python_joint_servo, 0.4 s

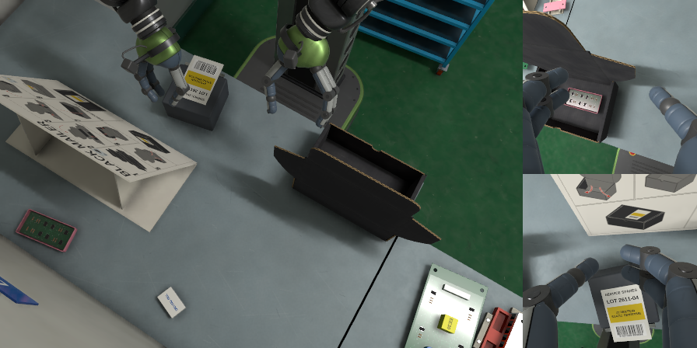R joints -8 -4 110 46 -81 92, 505 -70 984, 35 15 -93, 4 -99 -15, 22, tips 0 -20 145, 12 19 147, -12 19 146. L joints -9 -24 138 17 -76 91, 430 191 1064, 59 31 -75, 17 -95 -27, 82, tips 0 50 146, 12 -49 147, -12 -49 147. Torso joints 759. Base. Camera 787 322 1812, -28 -16 -95, -52 85 1
right.servo_j([-0.135, -0.067, 1.912, 0.805, -1.411, 1.605])
right.gripper.move(0.022)
right.move_thumb(0.000, -0.020, 0.145)
right.move_index(0.012, 0.019, 0.147)
right.move_middle(-0.012, 0.019, 0.146)
left.servo_j([-0.158, -0.421, 2.415, 0.292, -1.319, 1.594])
left.gripper.move(0.082)
left.move_thumb(0.000, 0.050, 0.146)
left.move_index(0.012, -0.049, 0.147)
left.move_middle(-0.012, -0.049, 0.147)
torso.move(0.759)
base.move(0.000, 0.000, 0.000)

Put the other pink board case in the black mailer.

right.move_thumb(0.000, -0.020, 0.146)
right.move_middle(-0.012, 0.018, 0.147)
left.servo_j([-0.342, -0.335, 2.429, 0.154, -1.131, 1.752])
left.gripper.move(0.081)
left.move_index(0.012, -0.048, 0.147)
left.move_middle(-0.012, -0.050, 0.147)
